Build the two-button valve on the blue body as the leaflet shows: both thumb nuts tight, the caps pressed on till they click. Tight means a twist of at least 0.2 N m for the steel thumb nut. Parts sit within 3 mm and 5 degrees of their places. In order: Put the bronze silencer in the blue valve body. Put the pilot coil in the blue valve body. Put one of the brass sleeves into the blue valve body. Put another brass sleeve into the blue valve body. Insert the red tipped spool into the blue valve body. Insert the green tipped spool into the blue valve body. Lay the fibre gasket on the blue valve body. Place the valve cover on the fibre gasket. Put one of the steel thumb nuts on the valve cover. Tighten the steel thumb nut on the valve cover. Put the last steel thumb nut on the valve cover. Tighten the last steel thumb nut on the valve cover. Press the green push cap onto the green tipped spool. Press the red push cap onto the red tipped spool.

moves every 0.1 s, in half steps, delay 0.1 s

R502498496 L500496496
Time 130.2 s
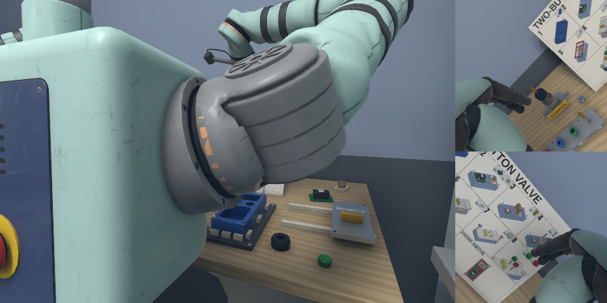C513 R513509426500600500535500594081t513490603i518589604m503590605e560471353 L406502441500600500465500406081t513510603i518411604m503410605e341488382

R500498498500500502500
R494500498500500506500
R484506499499500514500e502508504
R472512500496498524500e504514506
R460514499493500536500e505520508
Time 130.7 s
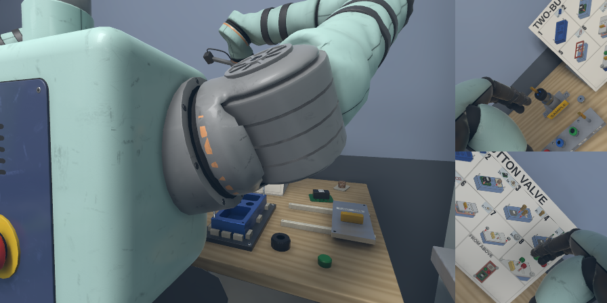C513 R510511427492600499535504594081t513490603i518589604m503590605e560472353 L406502441500600500465500406081t513510603i518411604m503410605e341488382

R448514498493502546500e505520508
R438510500490504557500e505526512
R428502501487506569500e507534515 L500498496
R422488503484512579500e509538513
R423472505480518591500e511546513
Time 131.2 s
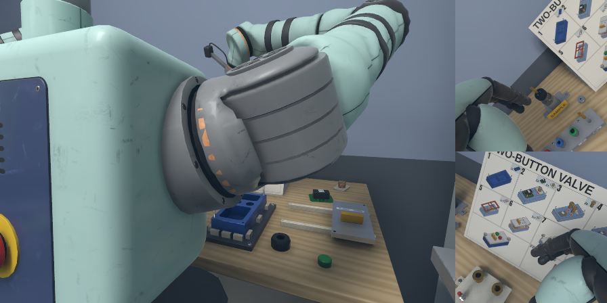C513 R491513427443582491529531590081t513490603i518589604m503590605e561478356 L406502441500600500465500406081t513510603i518411604m503410605e340488382

R431454513473524600500e511552515
R446434526466532610500e511550511
R471418540460538617500e511552509
R504412556451544625500e514564507
R547416575445550630500e512566507
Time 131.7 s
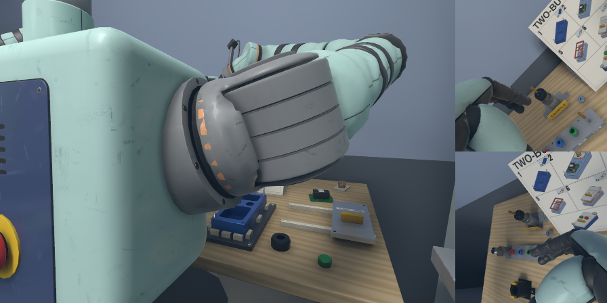C513 R475494436400493504498574567081t513490603i518589604m503590605e564490359 L406502441500600500465500406081t513510603i518411604m503410605e340488382

R590432593436556634500e512570503
R633460604430558637500e510570501
R669494604428562645500
R696530594423566653500
R708560571427566657500e500552500
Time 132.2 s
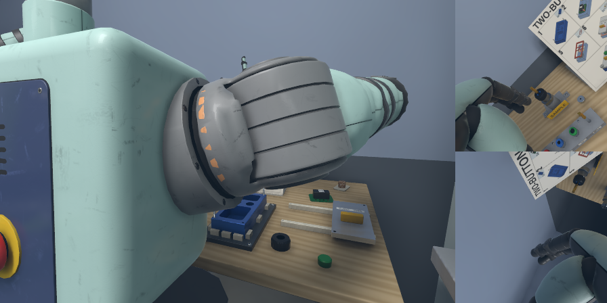C513 R511482465489433574428556540081t513490603i518589604m503590605e566507360 L406502441500600500465500406081t513510603i518411604m503410605e340488382

R698580540437568658500e496540504
R670590510449568651500e494530504
R639590488462566642500e494522506
R610586472471566630500e492516505
R583582460476564617500e491514507
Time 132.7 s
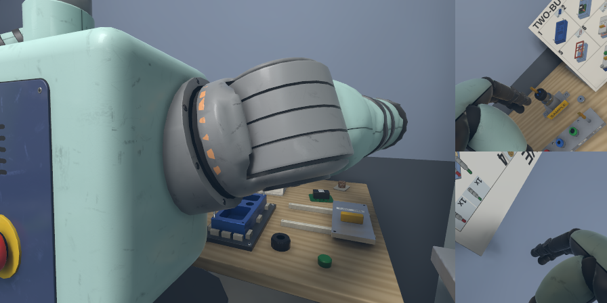C513 R561508472571532563443474578081t513490603i518589604m503590605e567516359 L406502441500600500465500406081t513510603i518411604m503410605e340488382

R562576452479564605500e494508504
R544568451482562591500e491508507
R530558450482558579500e491508507
R519550453483552567500e494506506
R513540457484546555500e494504506
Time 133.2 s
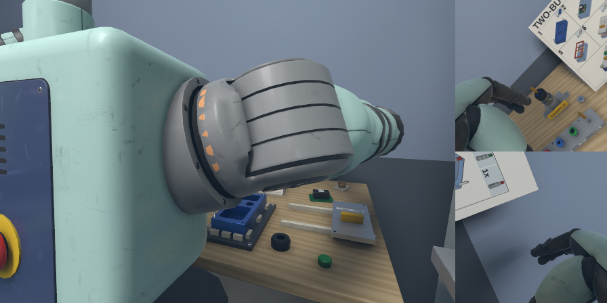C513 R573530458535592518523473594081t513490603i518589604m503590605e566520359 L406502441500600500465500406081t513510603i518411604m503410605e340488382

R507530460487540545500
R504522466489534535500
R502516474490526525500
R501510482493516518500
R501504488495508510500
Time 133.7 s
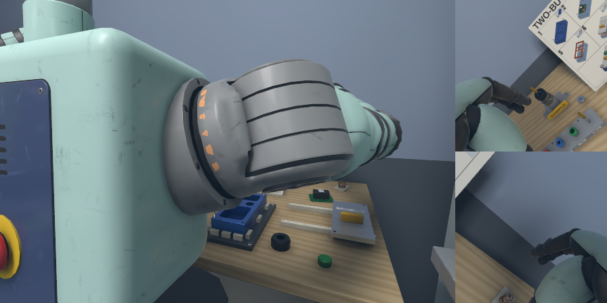C513 R573538449503600502557497582081t513490603i518589604m503590605e565521360 L406502441500600500465500406081t513510603i518411604m503410605e340488382

R500500494498504504500
hold
hold
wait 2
R500496494
R500494494
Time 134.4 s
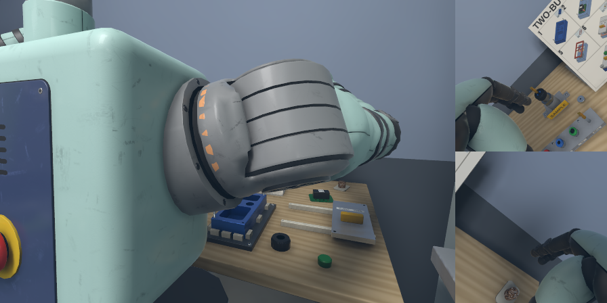C513 R573539449500600500559500581081t513490603i518589604m503590605e565521360 L406502441500600500465500406081t513510603i518411604m503410605e340488382

hold
R500496496
hold
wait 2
Ri499500500m500489500
Ri497500500m500467492
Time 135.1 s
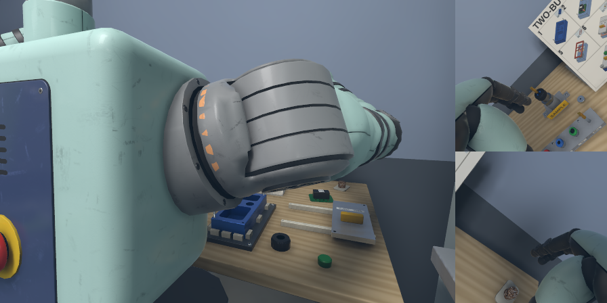C513 R573538448500600500559500581081t513490603i518589604m503589605e565521360 L406502441500600500465500406081t513510603i518411604m503410605e340488382

Ri496500500m501453473
Ri496500500m502462461
Rm502481467
Rm501495483
hold
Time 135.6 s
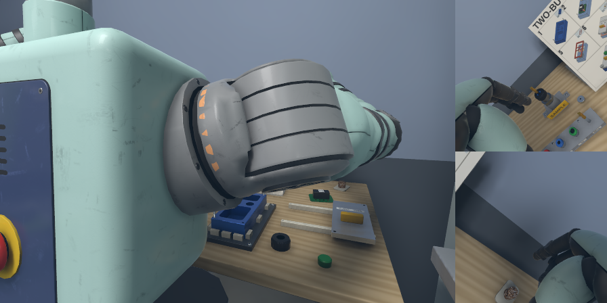C513 R573538448500600500559500581061t513489603i513588604m505537566e565521360 L406502441500600500465500406081t513510603i518411604m503410605e340488382

hold
R502498494
R509498489500502500500 B500501502
R517496483 B501503505
R524496478500502500500 B501505508
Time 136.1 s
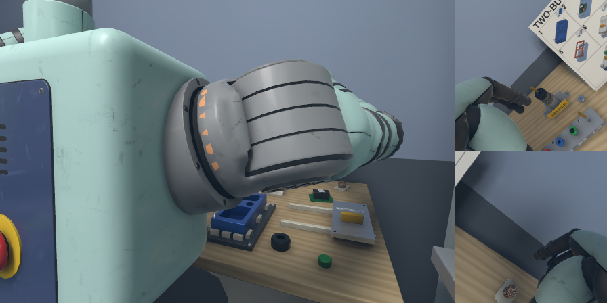C513 R574538448500600500559500580060t513490603i513588604m505537563e566522359 L405502441500600500465500406081t513510603i518411604m503410605e340488382

R530496472500504500500 B502507510
R536496466500506500500 B502509513
R545496461500506500500 B502511515
R551496453500508500500 B503512517
R556496450500508500500 B503512519
